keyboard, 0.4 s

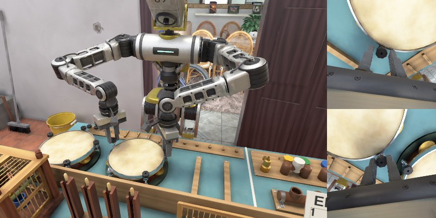R -202 504 665, 0 100 0, -79 0 -61, 22. L 15 518 611, 0 100 0, -31 0 95, 33. Base. Camera 1398, 0 48 88, 100 0 0

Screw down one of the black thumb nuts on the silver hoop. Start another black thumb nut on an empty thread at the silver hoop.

R> f11 x22 L> q47
